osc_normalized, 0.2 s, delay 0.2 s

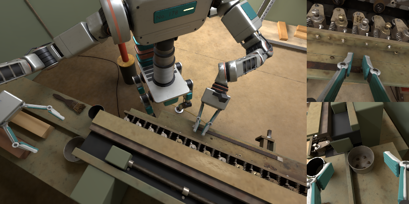R 477 -633 156, 56 52 -64, 68 -73 0, 116. L 628 -84 19, 51 -59 -63, -76 -65 0, 24. Camera 770 -329 662, -47 14 -87, 35 93 -4

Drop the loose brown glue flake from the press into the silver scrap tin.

[0.000, 0.000, 0.000, 0.000, 0.000, 0.000, -0.61, -0.038, 0.040, 0.000, 0.000, 0.000, 0.000, 0.67]
